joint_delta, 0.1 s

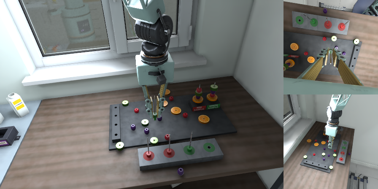R joints 15 44 111 2 26 -50, 727 -186 137, 0 2 -100, -53 85 2, 17. Torso joints 234. Base. Camera 218 -412 659, 69 38 -61, 43 -90 -7

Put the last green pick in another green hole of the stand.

R536506483480508483495 B500500500
